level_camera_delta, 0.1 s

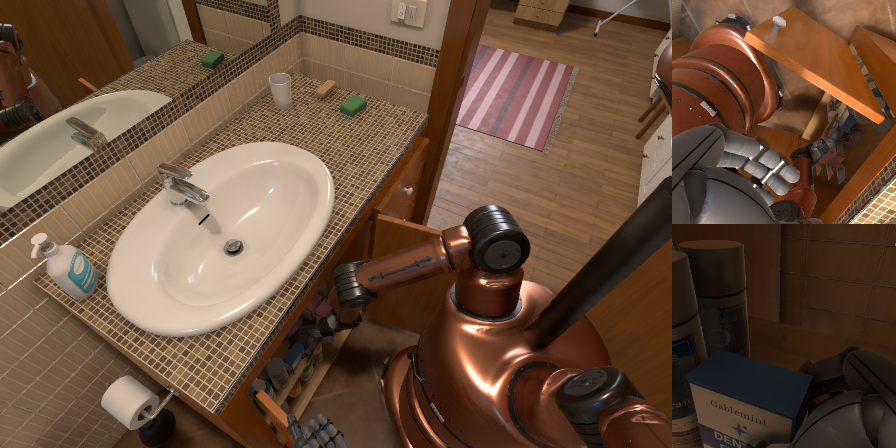R -131 1198 438, -36 69 -63, -87 0 50, 27, tips 13 20 104, 18 59 105, 3 60 104, -10 59 102. L -53 600 113, -51 38 77, -49 -86 9, 30, tips 13 -18 104, 17 -60 105, 4 -61 106, -10 -61 102. Camera 1249, -1 78 63, 100 1 0

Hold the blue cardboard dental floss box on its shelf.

R500500500500500500485t501518495i500487497m500494499r500497499 L500500500500500500499t500500501i500500500m500500500r500500500
